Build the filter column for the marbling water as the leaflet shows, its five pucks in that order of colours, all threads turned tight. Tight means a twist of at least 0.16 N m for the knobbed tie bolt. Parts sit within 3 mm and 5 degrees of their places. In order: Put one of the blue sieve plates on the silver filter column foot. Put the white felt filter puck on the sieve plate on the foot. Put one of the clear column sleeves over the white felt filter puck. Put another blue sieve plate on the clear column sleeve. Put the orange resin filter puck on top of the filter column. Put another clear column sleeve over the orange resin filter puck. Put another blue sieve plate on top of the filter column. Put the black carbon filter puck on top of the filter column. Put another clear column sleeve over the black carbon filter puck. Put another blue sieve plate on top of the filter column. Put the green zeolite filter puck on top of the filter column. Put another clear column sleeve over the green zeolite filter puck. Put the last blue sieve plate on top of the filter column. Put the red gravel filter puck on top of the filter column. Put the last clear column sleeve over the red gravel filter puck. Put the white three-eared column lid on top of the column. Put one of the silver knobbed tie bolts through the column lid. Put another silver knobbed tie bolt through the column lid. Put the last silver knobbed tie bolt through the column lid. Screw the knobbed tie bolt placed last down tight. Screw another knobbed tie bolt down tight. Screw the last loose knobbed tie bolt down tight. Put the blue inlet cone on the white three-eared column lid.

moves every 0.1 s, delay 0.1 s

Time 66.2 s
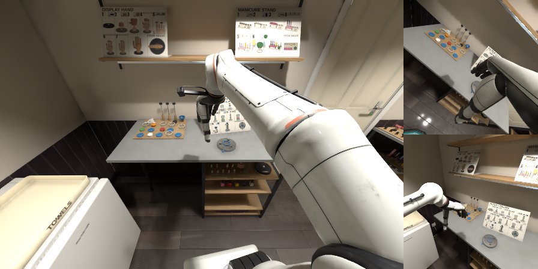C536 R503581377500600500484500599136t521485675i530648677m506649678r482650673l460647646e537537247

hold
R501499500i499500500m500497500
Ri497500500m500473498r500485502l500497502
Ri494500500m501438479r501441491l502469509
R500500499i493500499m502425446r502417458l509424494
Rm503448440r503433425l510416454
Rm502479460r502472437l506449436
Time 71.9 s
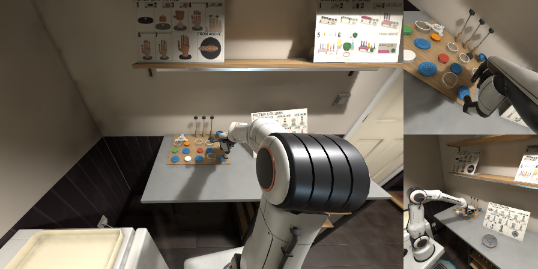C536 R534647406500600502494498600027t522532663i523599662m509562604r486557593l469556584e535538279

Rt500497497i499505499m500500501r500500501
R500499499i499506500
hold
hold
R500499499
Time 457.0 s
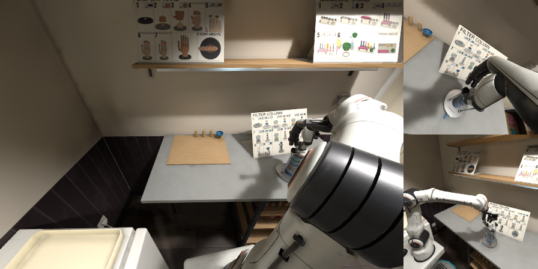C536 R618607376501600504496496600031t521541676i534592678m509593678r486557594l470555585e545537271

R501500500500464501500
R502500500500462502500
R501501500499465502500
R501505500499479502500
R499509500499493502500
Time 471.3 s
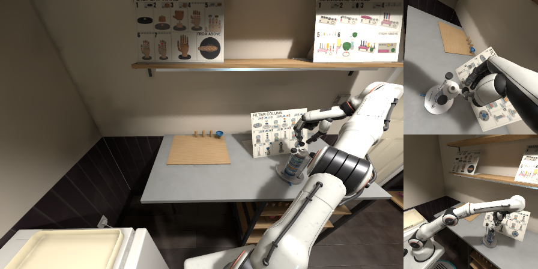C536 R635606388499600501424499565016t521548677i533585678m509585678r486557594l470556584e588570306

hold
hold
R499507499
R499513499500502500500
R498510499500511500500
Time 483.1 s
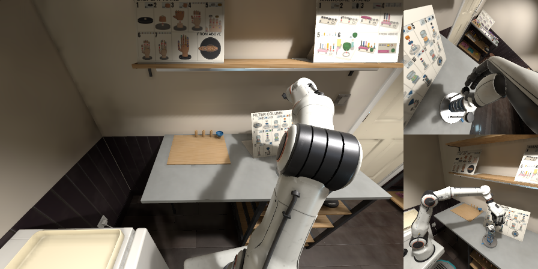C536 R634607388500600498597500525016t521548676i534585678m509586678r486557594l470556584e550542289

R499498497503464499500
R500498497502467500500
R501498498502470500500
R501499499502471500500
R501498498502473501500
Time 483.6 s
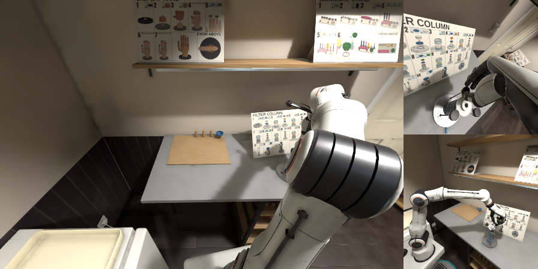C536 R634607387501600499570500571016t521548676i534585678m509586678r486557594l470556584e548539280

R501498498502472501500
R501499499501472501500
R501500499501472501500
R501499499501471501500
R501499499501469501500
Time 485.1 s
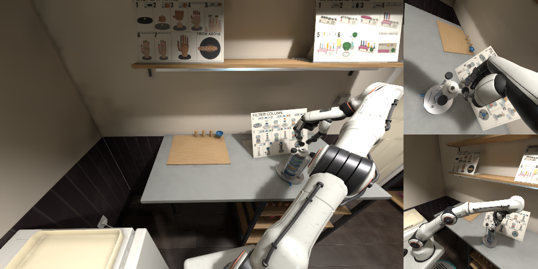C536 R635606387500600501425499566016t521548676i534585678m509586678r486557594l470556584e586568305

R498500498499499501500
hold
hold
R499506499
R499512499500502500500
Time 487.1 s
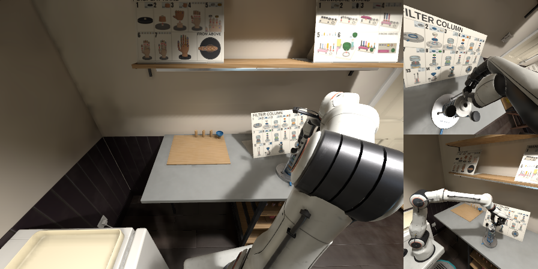C536 R634610387500600501571499571018t521548677i534586678m509588678r486558585l470558577e549539280

R498498500499527499500t501512497i499493498m499492497r499501496l500501497
R498497500499530499500t501511497l500501497
R498497500500533499500t501510497r500501497
R499497500499536499500t501508498i499494498m500493498r500502498l500501498
R499497500499538499500m500494498r500502498
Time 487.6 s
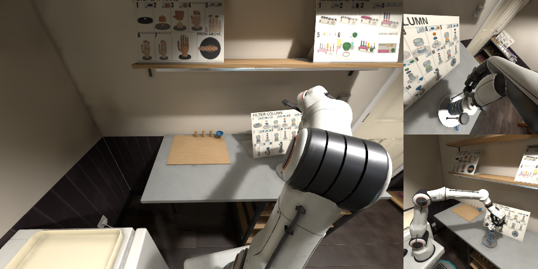C536 R634610387500600501599500517017t521548676i534586678m508587678r486559580l469559573e548541286

R499498501499540499500t501507498i499495498r500502499
R499498501498541499500t501506498i499496499m500496498
R500498501498539500500r499501499
R500498500499537500500
R500499500499533500500t501507499i499495499
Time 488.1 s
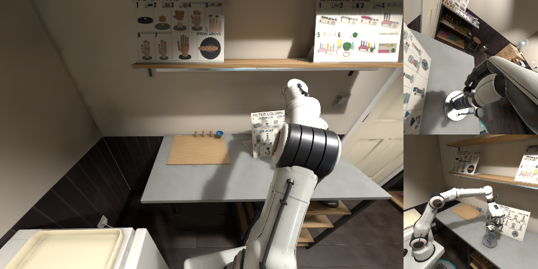C536 R634609388502600501585499447013t521550675i534584678m508585677r485561579l469560572e556551306

R500501500498528501500t501503499i499498499m501499500r500500501l501499501
R500502500498525501500t500501500m500498500r500499503l501499503
R500502499499523501500t501501500i500499500m500498500l501499503
R500497499500515501500i500499500m500497499l501499502
R499491499499504501500t501502500
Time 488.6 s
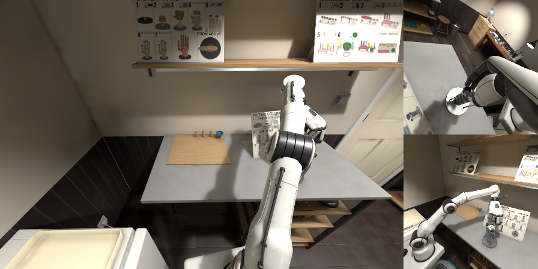C536 R634608388501600500560499420010t521552676i533582677m509585678r485560583l469558575e564567321

R499490498499493501500m500498499
R498495498499484501500t500495501i500503501m500502501r500498507l501498506
R499498498500480500500
R498498499501479500500m500502501l500499504
R498497498501474500500r500500503l500500502
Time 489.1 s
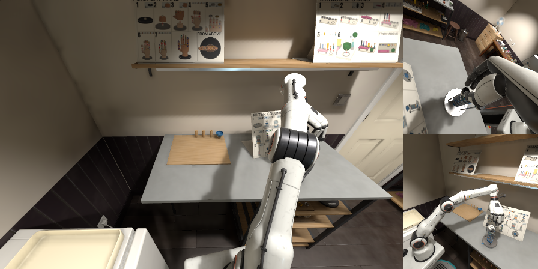C536 R634607388500600498579499439015t521548676i533584678m509585678r486558589l469556581e559558313

R498498498501468499500r500500503l500500503
R498498498502464499500r500500503
R498498498502462500500r500500502l501500502
R499497497502461500500r500499502
R499497497502459500500
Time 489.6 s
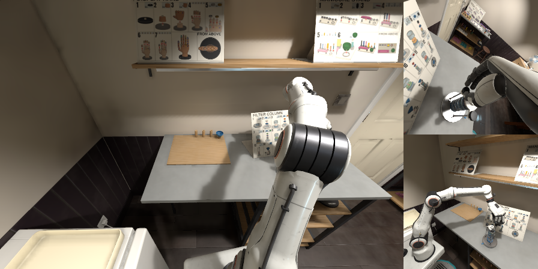C536 R634607388500600498600500502016t521548676i533584678m509585678r486557593l470556584e551543292

R499497497503461499500
R500498498503464499500
R500498497502467500500
R501498498502470500500
R501498498502472500500
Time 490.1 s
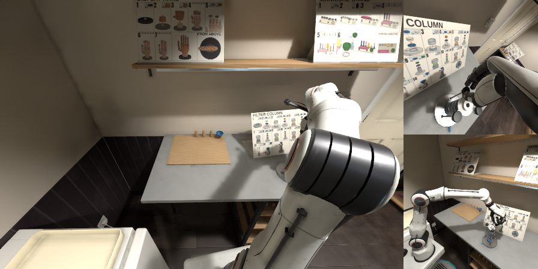C536 R634607387501600499574500567016t521548676i533585678m509585678r486557594l470556584e548539281

R501499498502472500500
R501498498502472500500
R501498498501473501500
R501499499501472501500
R501500499501471501500
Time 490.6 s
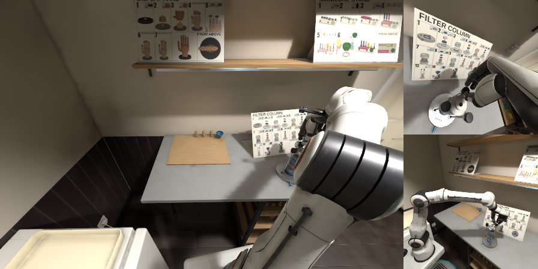C536 R634607387501600500535500594016t521548676i533585678m509585678r486557594l470556584e553540281

R501500499501469501500
R501499499500467501500
R501499499500464502500
R500499500500462502500
R501500500500461502500
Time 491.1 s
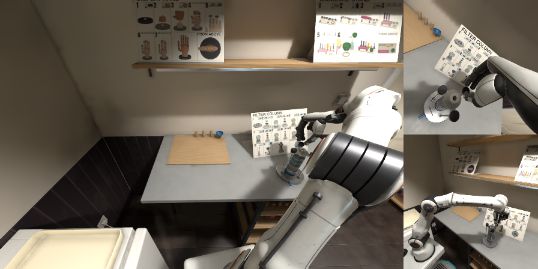C536 R634606387501600501464499593016t521548676i533585678m509585678r486557594l470556584e569549291

R500500500500464502500
R500500500499470502500
R500500499499474501500
R499500499499481501500
R498500499498491502500
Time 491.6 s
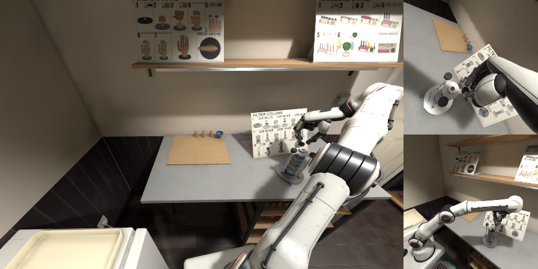C536 R635606387500600502426499567016t521548676i533585678m509585678r486557594l470556584e585566303

R498500499498497502500
hold
R499499499500500500500
hold
hold
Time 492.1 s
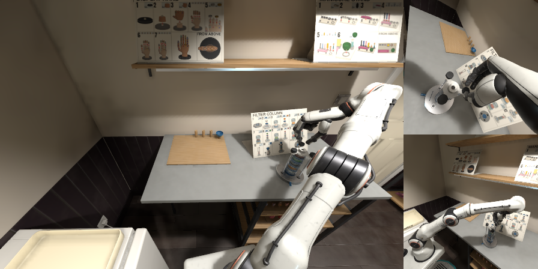C536 R635607387499600501424499565016t521548676i533585678m509585678r486557594l470556584e587570305

R499506499
R499511499500502500500
R498508499500511500500
R499502498500521500500
R499500497501526500500t500502500
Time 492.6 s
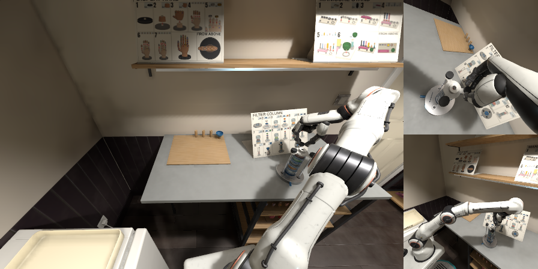C536 R634610387498600500439499580019t521546677i534586678m509587678r486557594l470556584e582562301

R499499498501531499500i500499500
R499499498501536498500t501503500
R498499498501538498500m500497499
R498498498502539498500t501504499
R498498498502536498500i500498499
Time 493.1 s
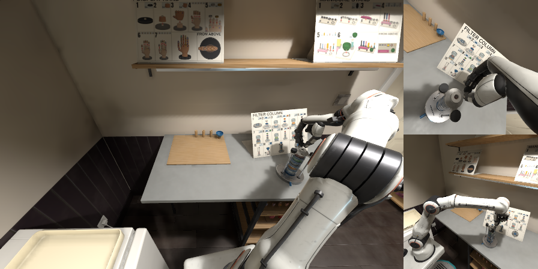C536 R634610387498600500503500600019t521546677i534586679m509587679r486557594l470556584e564545287

R498498498501533498500t502504499m500496499
R498498499501531498500t502504499m500495498
R498498499501529498500
R498498499500527498500i499497499m500495498
R497498499500527498500t501505499
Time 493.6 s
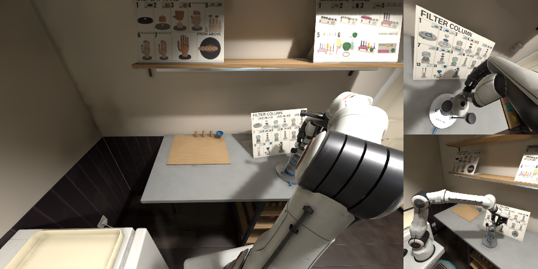C536 R634610387499600501551500586018t521547677i534586678m509587679r486557594l470556584e551540280

R497498499500527499500m500494498
R498498500500526499500m500494497
R498498500499527499500i499496499m500493497
R498498500499530499500i499496499
R498497500499533499500t501505498m499493497
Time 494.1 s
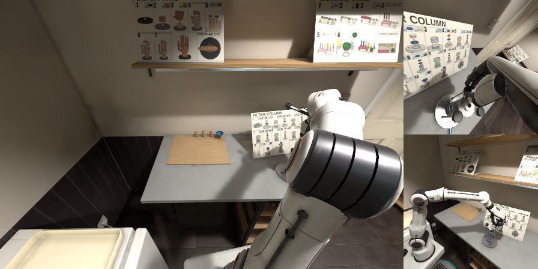C536 R634611387500600501588500548018t521547677i534586678m509587678r486557594l470556584e548539282

R498497500499535499500i499495499
R498498501499538499500m499492497
R498498501499540499500
R499498501499541499500i498495498
R499498501498539500500t501506499m500493497
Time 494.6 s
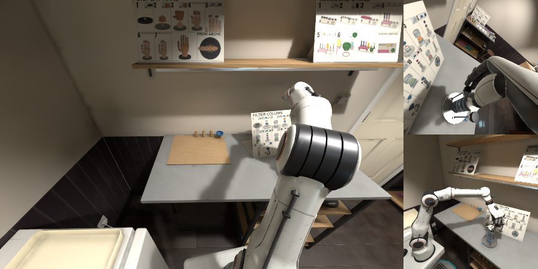C536 R634610388501600501598499479017t522547676i534586678m508585678r486557594l470556584e552545297

R499498501498536500500i499495498
R499499500499533501500
R499500500499528501500
R500502500498525501500t500504499
R499501500499522501500i500499500m500496498
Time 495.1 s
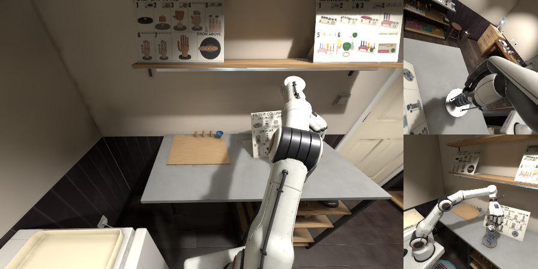C536 R634609388502600500570499428012t522549676i533582677m509583677r486557594l470556584e561561317

R499497500500514501500i500500501
R499491500i500501501m501496499
R499490499499493501500t500501500i500502501
R499495498499484501500t500497501i500502500m500500501
R498498498500480500500t500496501i501502500m500504501
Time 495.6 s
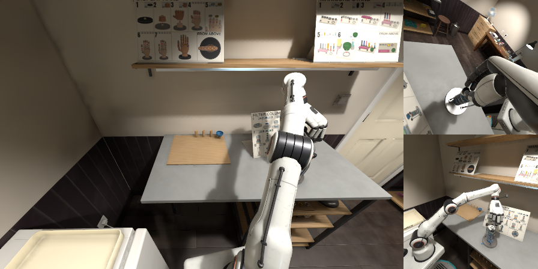C536 R634607388500600498569499428009t522552676i533583678m509580677r486557594l470556584e562563318

R498498498501478500500m499505501
R498497499501473500500
R498498498501468499500t500499500
R498498497502464499500
R498498497502461500500
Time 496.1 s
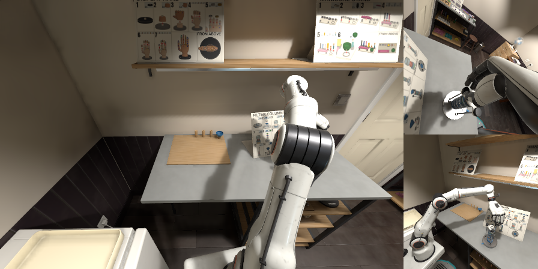C536 R634607388500600498597499474015t522548676i534585678m508585678r486557594l470556584e553547300

R499497498502460500500
R499498498502460499500
R499498497502461499500
R499497497502465500500
R500498497502467500500
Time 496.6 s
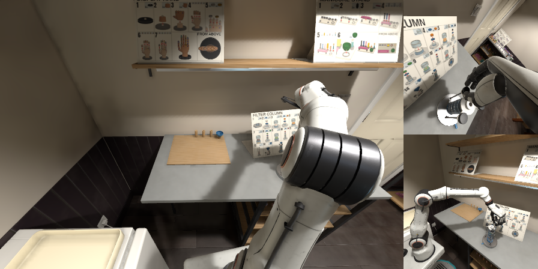C536 R633607388501600498589500545016t522548676i534585678m508585678r486557594l470556584e548540283

R501498498502470500500
R501498498502472500500
R501498498502473500500
R501499498502472501500
R501499498501472501500
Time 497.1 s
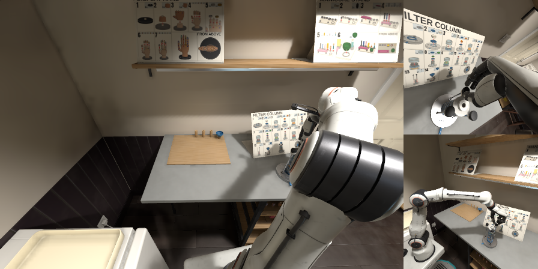C536 R634607387501600500553500585016t522548676i534585678m508585678r486557594l470556584e550539280

R501499499501472501500
R501499499501470501500
R501500499501469501500
R501500499501467501500
R501499499500464502500
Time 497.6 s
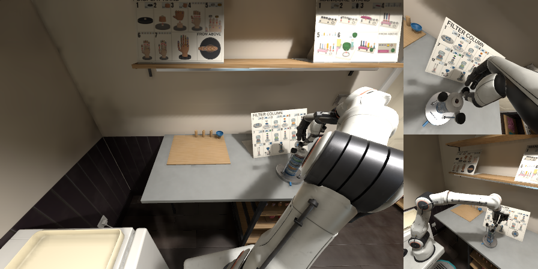C536 R634607387501600501498499600016t522548676i534585678m508585678r486557594l470556584e561544285

R501499500500461502500
R501500500500462502500
R500500500499466502500
R500500499499470502500
R499500499499474502500
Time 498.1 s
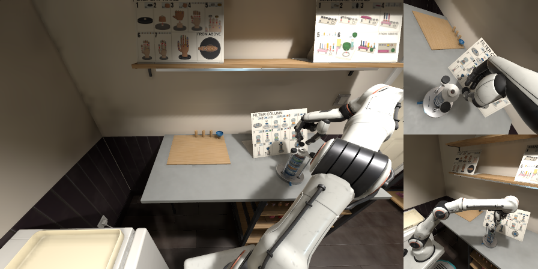C536 R635606387500600502437499577016t522548676i534585678m508585678r486557594l470556584e581560299

R499500499499482501500
R499500500499491501500
hold
hold
hold
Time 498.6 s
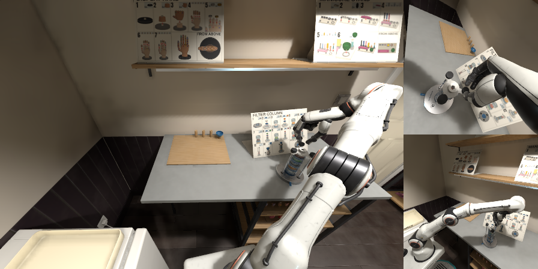C536 R635607387499600501424499565016t522548676i534585678m508585678r486557594l470556584e587569305

hold
R498506499
R498511499499502500500
R498508498500511500500
R499502498501520500500
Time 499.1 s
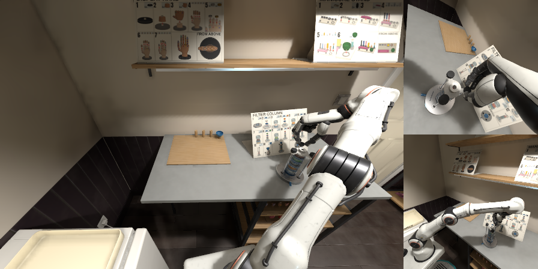C536 R634610387499600500429499570018t521546677i534585678m508586678r486557594l470556584e584565303

R499500498501525499500i499500500m501499500
R499500498500531499500
R498499498501537499500t500502500
R498499498502539499500t501503500i500499500m500497500
R498498497502539498500
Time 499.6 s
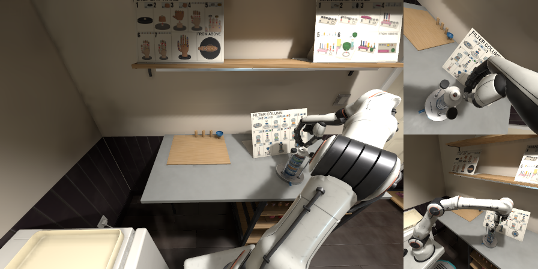C536 R634610387498600500488500599019t521546677i534586678m510587679r486557594l470556584e568548290

R498499498501537498500t501504499
R498499498501534498500i500498500m499496499
R498499499501531498500t501503499m499495498
R498498499500529498500t501503499
R498498499500527498500i499497499m500494497
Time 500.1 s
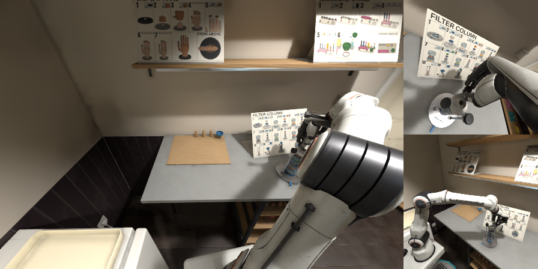C536 R634610387499600501542500591019t521547677i534586679m509587679r486557594l470556584e553540281

R498499499500527498500t501504499m500494497
R498498499500527499500m500493497
R498498499500527499500i499497499
R497498499499527499500
R497498500499529499500m499493497
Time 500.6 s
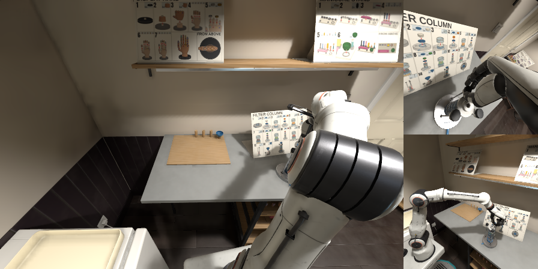C536 R634610387500600501584500554018t521548677i534587679m509587679r486557594l470556584e548539280

R498498500499532499500i499496499m499492497
R498498500499536499500i499495498
R498498500499539499500m500491496
R498498500499540499500
R498498500498540499500t500504499
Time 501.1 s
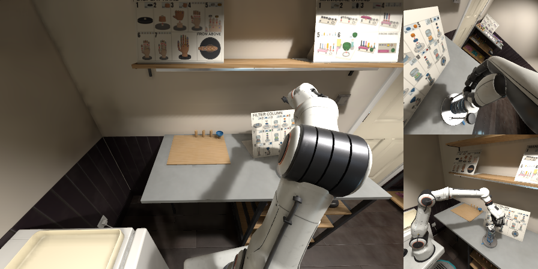C536 R634610388501600501599499486017t522547677i533586678m509584677r486557594l470556584e550543292

R498499501498538500500i500495499
R499500501499537501500t500505499
R499501501499534501500m500495498
R499501501498528501500
R499502500498525501500i499499499m500496498
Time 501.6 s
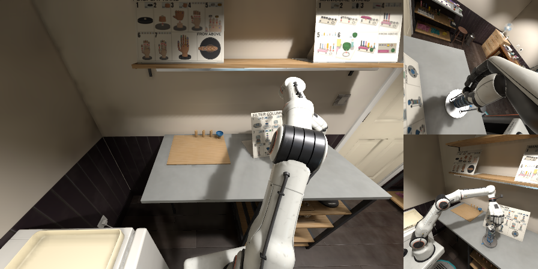C536 R634609388502600500576499434013t520549676i534583678m509583677r486557594l470556584e559558313

R499501500499522501500t502503500m500496499
R499496500500513501500i499500500
R499490500500503501500m500497499
R499490499499492501500t501500500i500502501
R499495498499484501500t499497500i501502501m500499499
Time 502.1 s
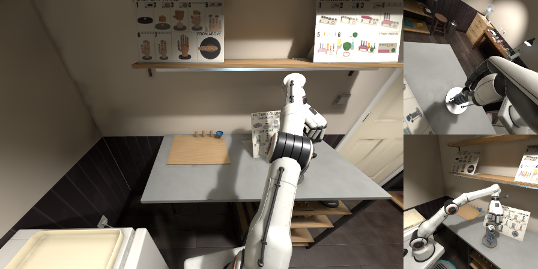C536 R634607388501600499564499423009t522551676i533583677m509581676r486557594l470556584e563566320

R499499498500480500500m500503501
R499498498501478500500m500504501
R498498498501472500500t500499500m500503501
R498498498502467499500
R498497498502464499500
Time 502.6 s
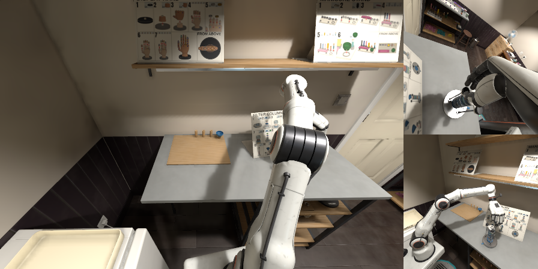C536 R634607388500600498592499462015t521548676i534584678m509585677r486557594l470556584e555550304

R498497497502461500500
R498498497502460500500
R499498497502459499500
R499498498502461499500
R500498497502465500500
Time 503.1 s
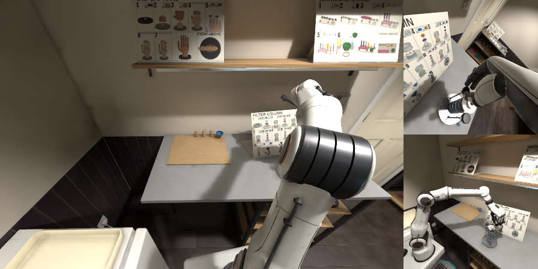C536 R633607388501600498594500535015t522548676i534584678m509585677r486557594l470556584e548540285

R500498497502468500500
R501498498502470500500
R501498498502471500500
R501498498502473500500
R501499498502473501500
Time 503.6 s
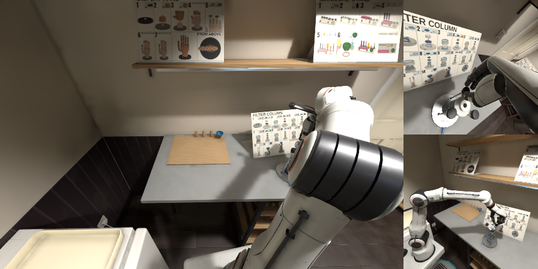C536 R634607387501600500556500583015t522548676i534584678m509585677r486557594l470556584e549539280

R501499498501472501500
R501499499501471501500
R501499499501471501500
R501500499501470501500
R501500499500466501500
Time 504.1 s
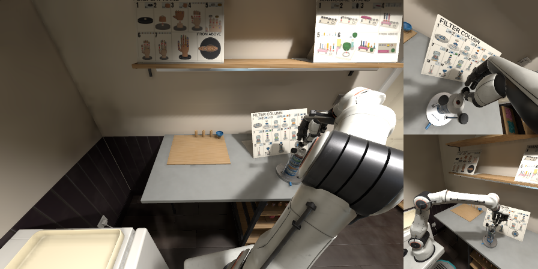C536 R634607387501600501509499600015t522548676i534584678m509585677r486557594l470556584e559543284

R501499499500463502500
R501500500500462502500
R501500500500462502500
R500500500499466502500
R500500499499471502500
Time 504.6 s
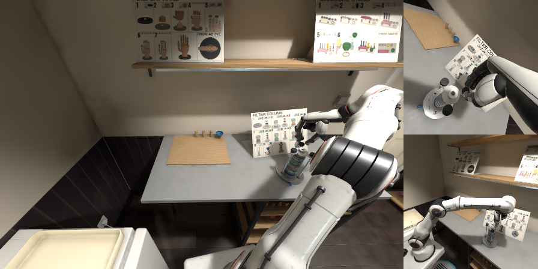C536 R635607387501600501440499580015t522548676i534584678m509585677r486557594l470556584e578557297

R499500499499475502500
R499500499499483501500
R498500500499492501500
R498499499
R499499499499499501500
